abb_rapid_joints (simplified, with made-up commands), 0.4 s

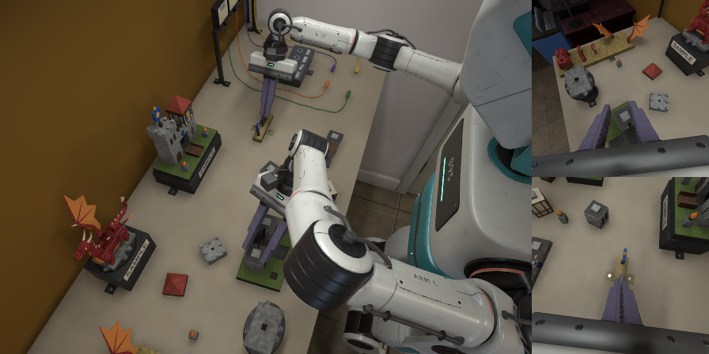R joints 68 37 -49 57 -95 95 -74, 590 -272 895, 2 43 -90, 100 -3 0, 3. L joints 118 12 -121 103 -85 95 151, 460 176 962, 22 58 -79, 93 -36 0, 40. Torso joints 336. Base. Camera 349 446 1715, 17 -51 -84, -95 -31 0
T_ROB_R: MoveAbsJ [68.1,37.4,-49.1,57.2,-95.0,95.4,-73.9], v10, fine, tool0;
T_ROB_R: g_MoveTo 2.9;
T_ROB_L: MoveAbsJ [118.2,11.6,-120.8,102.6,-85.5,95.2,150.5], v10, fine, tool0;
T_ROB_L: g_MoveTo 39.6;
Set_torso [335.9];
Set_base [0.0,0.0,0.0];

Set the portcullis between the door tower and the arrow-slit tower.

T_ROB_R: MoveAbsJ [68.1,37.4,-49.1,57.3,-95.1,95.3,-74.0], v10, fine, tool0;
T_ROB_R: g_MoveTo 0.0;
T_ROB_L: MoveAbsJ [124.1,26.1,-126.1,117.8,-99.8,89.2,137.4], v200, fine, tool0;
